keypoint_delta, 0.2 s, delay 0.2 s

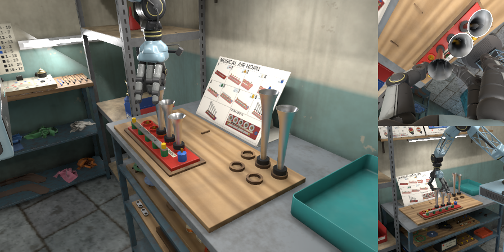R -127 295 963, -1 100 0, -26 0 -97, 42, tips 0 -37 175, 30 99 175, 0 28 177, -30 99 175. Base. Camera 523, -2 42 91, 100 4 0

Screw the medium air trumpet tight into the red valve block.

R498499501523501468479501532t500511497i500500500m500483494r500500500 B500500500
